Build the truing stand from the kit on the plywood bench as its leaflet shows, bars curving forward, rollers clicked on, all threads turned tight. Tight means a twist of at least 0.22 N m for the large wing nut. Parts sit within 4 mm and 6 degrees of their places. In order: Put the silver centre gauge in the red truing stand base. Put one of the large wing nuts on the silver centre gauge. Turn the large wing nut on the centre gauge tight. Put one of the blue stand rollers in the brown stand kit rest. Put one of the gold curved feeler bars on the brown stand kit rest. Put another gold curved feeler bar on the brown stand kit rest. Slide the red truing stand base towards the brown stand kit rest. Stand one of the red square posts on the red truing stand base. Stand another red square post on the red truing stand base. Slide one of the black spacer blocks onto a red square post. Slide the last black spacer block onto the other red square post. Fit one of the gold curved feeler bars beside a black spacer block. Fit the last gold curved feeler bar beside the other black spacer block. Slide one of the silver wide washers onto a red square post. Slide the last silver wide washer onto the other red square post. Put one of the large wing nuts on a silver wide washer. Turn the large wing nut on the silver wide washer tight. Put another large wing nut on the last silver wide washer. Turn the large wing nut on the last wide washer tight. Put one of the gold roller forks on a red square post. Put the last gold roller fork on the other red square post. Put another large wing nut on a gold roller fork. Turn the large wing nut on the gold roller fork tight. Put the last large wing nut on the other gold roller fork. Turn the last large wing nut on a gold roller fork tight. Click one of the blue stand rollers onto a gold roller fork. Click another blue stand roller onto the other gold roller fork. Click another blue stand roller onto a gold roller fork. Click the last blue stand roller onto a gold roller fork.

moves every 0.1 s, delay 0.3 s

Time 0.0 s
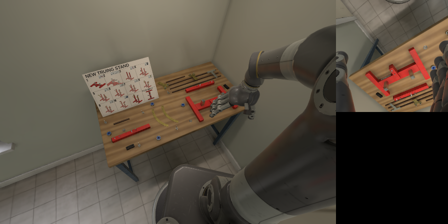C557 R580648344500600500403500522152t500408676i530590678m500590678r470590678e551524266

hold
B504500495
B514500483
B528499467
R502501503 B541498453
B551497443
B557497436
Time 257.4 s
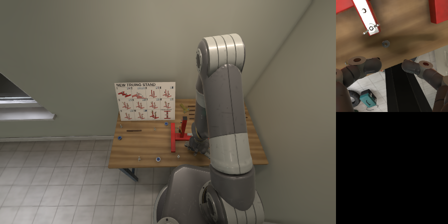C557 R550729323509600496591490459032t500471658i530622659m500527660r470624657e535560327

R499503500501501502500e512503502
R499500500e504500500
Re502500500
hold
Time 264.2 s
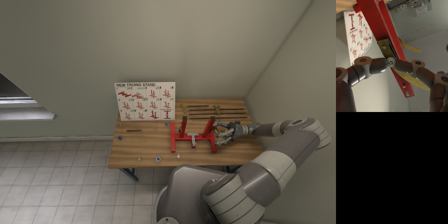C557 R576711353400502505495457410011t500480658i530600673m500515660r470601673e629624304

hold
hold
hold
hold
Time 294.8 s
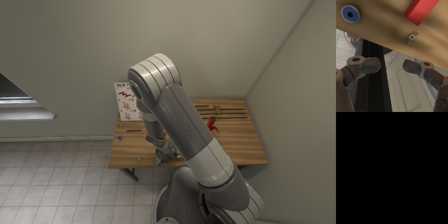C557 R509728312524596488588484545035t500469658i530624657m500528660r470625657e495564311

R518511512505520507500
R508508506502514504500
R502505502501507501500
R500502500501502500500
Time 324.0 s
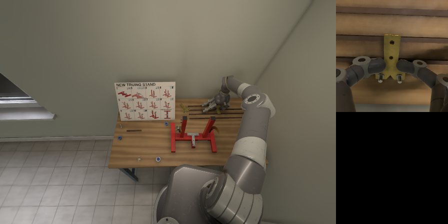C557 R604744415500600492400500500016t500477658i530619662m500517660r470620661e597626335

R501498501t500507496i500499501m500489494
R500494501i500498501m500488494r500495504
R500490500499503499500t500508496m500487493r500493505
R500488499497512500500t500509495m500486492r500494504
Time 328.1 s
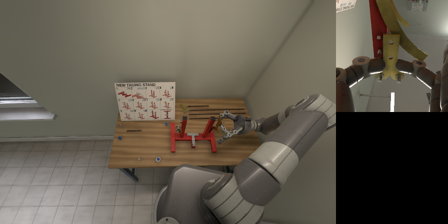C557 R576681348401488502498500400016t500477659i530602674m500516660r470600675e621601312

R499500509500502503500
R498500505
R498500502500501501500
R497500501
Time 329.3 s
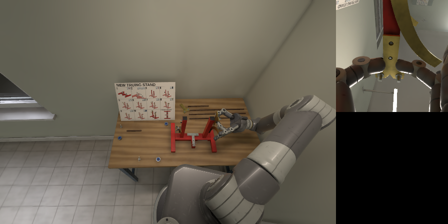C557 R572682353402482505495500400016t500477659i530602674m500516660r470600675e620604314

hold
Rt500508496i500505497m500489495
R500500500t500503499i500502499m500496499
R501500500t500499500i500501500m500501500
R500500500t500497500i500499500m500502500
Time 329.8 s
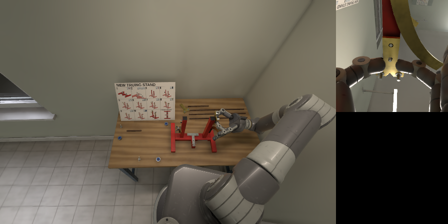C557 R571682353402482505495500400016t500477659i530602674m500516660r470600675e620604314

Rt500496500m500504500
R501500500t500495500i500498502m500505500
R505500500t500496500i500510494m500507500r500512493
R512501499t500499500i500516489r500514491
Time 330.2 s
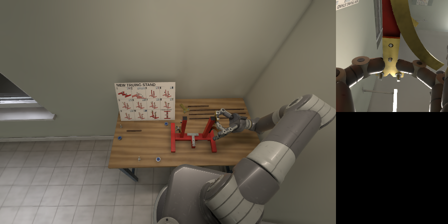C557 R571682353402482505495500400018t500476659i530601674m500517660r470600675e620604314

R518502499i500517488r500513492
R519502499t500501500i500514489r500510493
R516501500i500509492r500511491
R511501500i500505495
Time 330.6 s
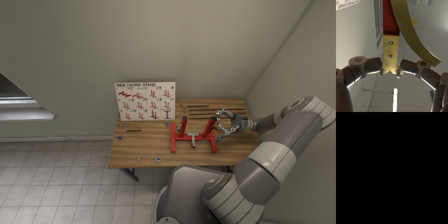C557 R575682353402483505495500400028t500472658i530612667m500524660r470611668e621605313

R506500500i500503497
R502500499r500505496
R501500500
Rr500505496
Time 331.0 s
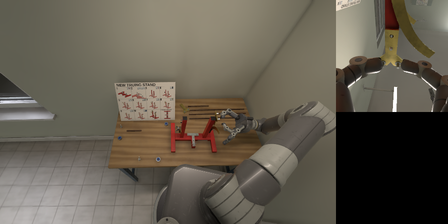C557 R581683353402483505495500400028t500473658i530623658m500525661r470619662e624608310

hold
R500500501502500499500t500496499m500504499
R503504503509499495500t500493500m500507500
R506509508518498489500r500502498
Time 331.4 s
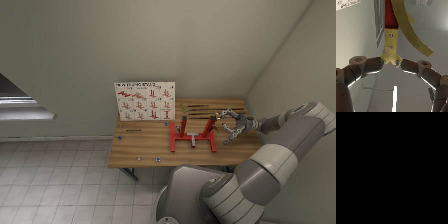C557 R582683353402482505495500400028t500473658i530624657m500525661r470624658e624608310

R500518517526495483500t500496500m500504500
R490525527531492479500
R483531535532490477500r500503497e478491523
R481533540531488475500e474487524
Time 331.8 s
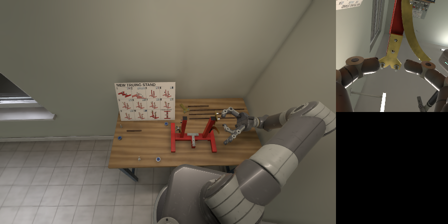C557 R583686355400494500499520402040t500467658i530624657m500531660r470623659e624607310

R481533541530486474500
R480532543529484474500
R478532543527482474500
R477531544527481473500
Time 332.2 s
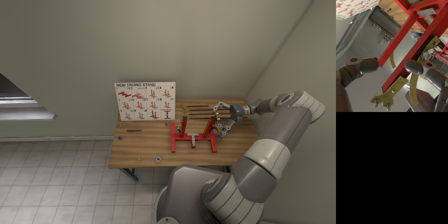C557 R576701371406531488528559424042t500466658i530624657m500532660r470622659e615605319

R475529543526480473500
R473527542525479473500
R469525541524477474500
R464523539522476474500
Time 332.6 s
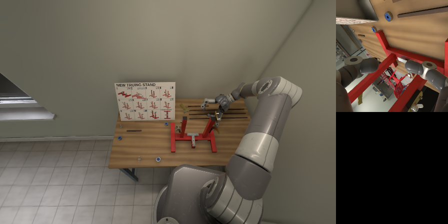C557 R567716390429568485569564465042t500466658i530624657m500532660r470622659e599600331

R460519535521475473500
R458516530519475474500
R460513523517478476500
R466511516514481479500
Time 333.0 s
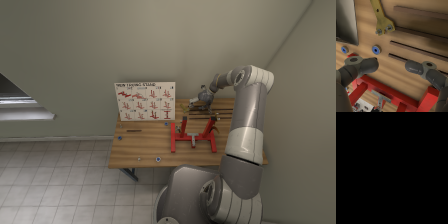C557 R554727408464593493592537514042t500466658i530624657m500532660r470622659e577595341

R478509509510486484500
R489507504506491489500
R498505500503495494500
hold
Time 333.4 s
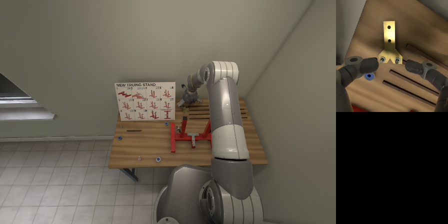C557 R539733418496600508587500549042t500466658i530624657m500532660r470622659e549592345

hold
hold
hold
hold
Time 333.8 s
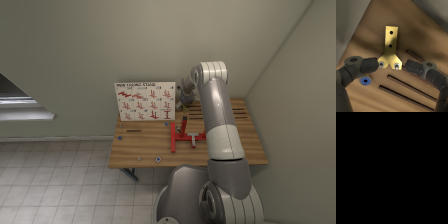C557 R537735418502599512584491554042t500466658i530624657m500532660r470622659e540592345

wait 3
R500513500500501500500t500506500m500495500r500502498
R500524501
R499525502t500506500m500495500
R499518502500500500500m500495500r500503497
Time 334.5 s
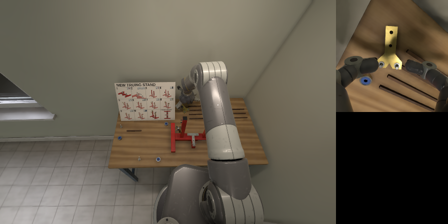C557 R537735419502599512584491554042t500466658i530624657m500532660r470622659e540592345

R500512500t500503500m500495500
R500506501m500495500
R500503501t500503500m500495500
R500501500t500503500m500495500e506500500
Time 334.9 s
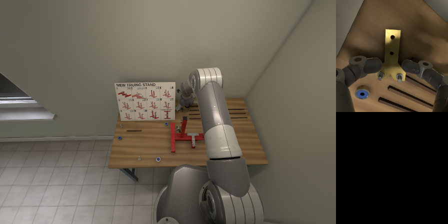C557 R537745419503599511584492553030t500472658i530624657m500525660r470621660e539600347

Rt500504500m500495500e506499500
Rt500504500m500499500
Rt500500499m500499499
Rt500502498i500498502m500495498r500502498
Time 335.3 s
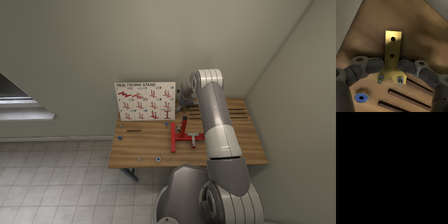C557 R537746419503599512584491553021t500475658i530624657m500519660r470621661e540602347

Ri500493506m500493497r500497502
Rt500503498i500493506r500494505
Rt500504498i500492506m500494498r500493505
Rt500505498i500492506r500495503
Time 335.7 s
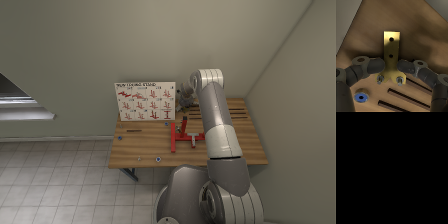C557 R537746419503599512584491553017t500476658i530623658m500517659r470620661e541602347

Ri500492506r500496503
R500499500t500506498i500492505m500493497r500492505
R500497500t500507497i500492505m500491496
R500493500t500507496i500492505m500489495r500496503
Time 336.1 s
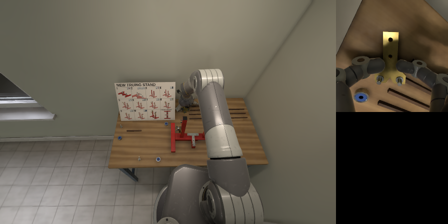C557 R537746419503599512584491553017t500476658i530613666m500516660r470612667e541602347

R501489498499500501500t500508496i500492505m500488494r500495503
R508480495495499504500t500509495i500492504m500487493
R517470491490497506500t500506496m500491495r500500499
R524461483488495505500t500507496i500496501m500490495
